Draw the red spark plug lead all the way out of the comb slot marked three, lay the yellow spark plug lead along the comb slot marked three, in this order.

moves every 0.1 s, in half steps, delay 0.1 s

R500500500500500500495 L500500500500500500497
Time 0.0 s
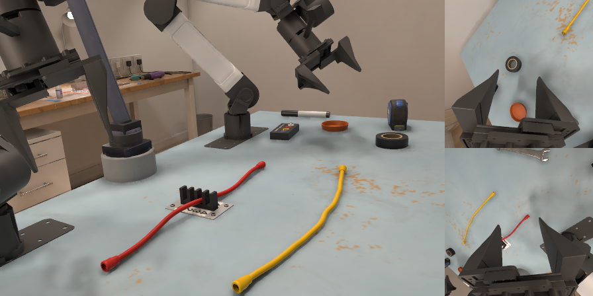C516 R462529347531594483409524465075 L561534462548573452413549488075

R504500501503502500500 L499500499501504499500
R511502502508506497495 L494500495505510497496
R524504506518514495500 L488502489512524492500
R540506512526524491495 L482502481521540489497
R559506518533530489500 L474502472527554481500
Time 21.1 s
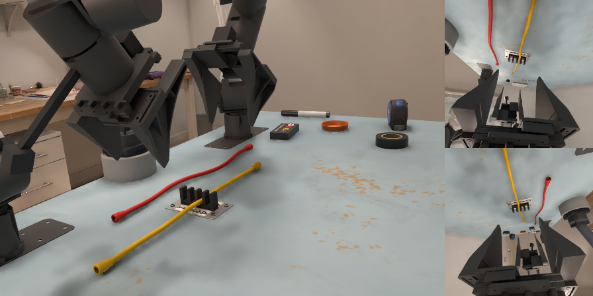C516 R473538371533578553416498555075 L502540416466578448584501446075

hold
hold
hold
hold
hold
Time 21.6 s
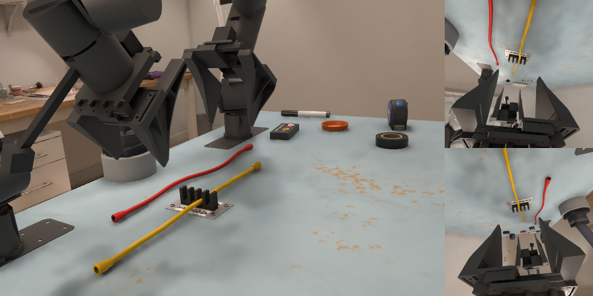C516 R473538371533578553416498555075 L502540416466578448584501446075

hold
hold
hold
hold
hold
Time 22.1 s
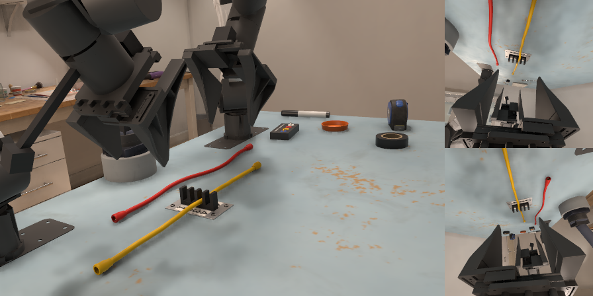C516 R473538371533578553416498555075 L502540416466578448584501446075

done
